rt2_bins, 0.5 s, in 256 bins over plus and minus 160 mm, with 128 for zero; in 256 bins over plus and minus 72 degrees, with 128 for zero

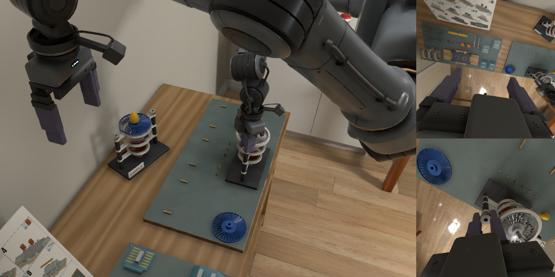R 328 -107 197, 0 1 -100, 66 -75 0, 21. L 541 374 625, 0 0 -100, 0 -100 0, 94. Base. Camera 180 779 1042, 22 -70 -68, -95 -32 3

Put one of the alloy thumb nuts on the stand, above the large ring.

0 128 128 127 128 128 128 158 128 128 128 128 128 128 0 128 128 128
